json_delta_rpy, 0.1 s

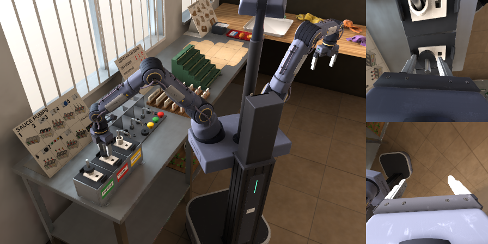R 181 -566 377, 0 0 -100, 0 -100 0, 110. L 83 665 174, 0 0 -100, -84 -55 0, 55. Base. Camera -1102 655 1232, 75 -24 -62, -30 -95 0

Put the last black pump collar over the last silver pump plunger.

{"left": {"position": {"x": 9.4, "y": -8.5, "z": 8.3}, "rotation": {"roll": 0.0, "pitch": 0.0, "yaw": 2.7}}}
